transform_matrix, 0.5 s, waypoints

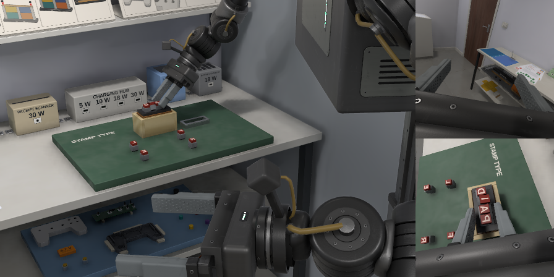R 419 -656 109, 63 33 -70, 47 -89 0, 33. L 390 410 364, 96 -25 -7, -25 -97 1, 110. Camera 344 970 727, -3 -91 -41, -100 4 -2
right matrix: 0.622 0.465 0.629 0.419 0.330 -0.885 0.328 -0.656 0.710 0.003 -0.704 0.109; gripper: 0.033
left matrix: 0.070 -0.253 0.965 0.390 -0.009 -0.967 -0.253 0.410 0.998 0.009 -0.070 0.364; gripper: 0.110

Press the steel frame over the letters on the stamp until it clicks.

right matrix: 0.717 0.448 0.535 0.441 0.167 -0.854 0.492 -0.650 0.677 -0.263 -0.687 0.112
left matrix: 0.070 -0.253 0.965 0.390 -0.009 -0.967 -0.253 0.410 0.998 0.009 -0.070 0.365
